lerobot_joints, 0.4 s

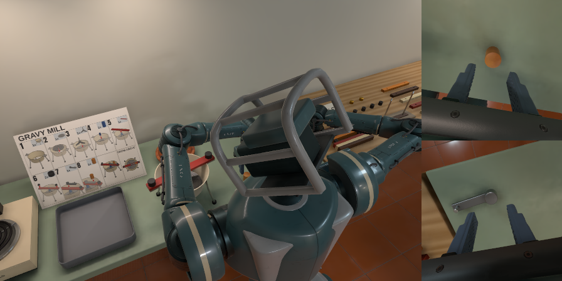R joints 116 84 -123 119 -91 82 34, 358 -383 78, 1 0 -100, -1 100 0, 45. L joints 102 -10 -108 78 -74 73 -96, 397 -128 81, 0 0 -100, 1 -100 0, 48. Torso joints 400. Base. Camera -297 296 925, 71 -28 -65, -39 -92 -4
{"right_j1.pos": 116.2, "right_j2.pos": 83.6, "right_j3.pos": -123.4, "right_j4.pos": 118.8, "right_j5.pos": -91.2, "right_j6.pos": 81.9, "right_j7.pos": 34.1, "right_grip.pos": 41, "left_j1.pos": 101.9, "left_j2.pos": -9.8, "left_j3.pos": -108.1, "left_j4.pos": 78.4, "left_j5.pos": -73.9, "left_j6.pos": 73.0, "left_j7.pos": -95.6, "left_grip.pos": 43, "t1.pos": 399.6, "forward.pos": 0.0, "left.pos": 0.0, "turn_left.pos": 0.0}

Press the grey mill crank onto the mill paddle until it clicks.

{"right_j1.pos": 109.4, "right_j2.pos": 82.9, "right_j3.pos": -126.3, "right_j4.pos": 118.8, "right_j5.pos": -96.9, "right_j6.pos": 73.7, "right_j7.pos": 35.8, "right_grip.pos": 41, "left_j1.pos": 96.3, "left_j2.pos": -11.2, "left_j3.pos": -112.1, "left_j4.pos": 75.0, "left_j5.pos": -77.7, "left_j6.pos": 69.0, "left_j7.pos": -96.6, "left_grip.pos": 43, "t1.pos": 399.7, "forward.pos": 0.2, "left.pos": -0.1, "turn_left.pos": 0.0}
